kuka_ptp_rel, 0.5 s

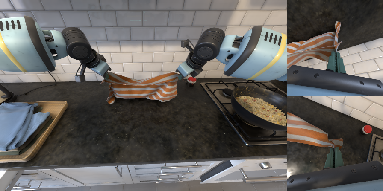R joints 117 40 -90 98 75 -77 24, 590 -186 1133, 51 6 -86, 52 -81 25, 3. L joints 131 39 -110 97 85 -63 -152, 595 189 1134, 51 -8 -86, 49 84 21, 2. Torso joints 482. Base. Head 0 42. Camera 142 0 1411, 74 0 -67, 0 -100 0

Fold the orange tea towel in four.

R: PTP_REL {A1 -2.72, A2 4.95, A3 -0.31, A4 9.21, A5 -0.51, A6 -0.93, A7 6.14}
R: GRIP(0.0)
L: PTP_REL {A1 -1.40, A2 2.04, A3 -0.64, A4 8.23, A5 -1.43, A6 -1.26, A7 7.52}
L: GRIP(0.0)
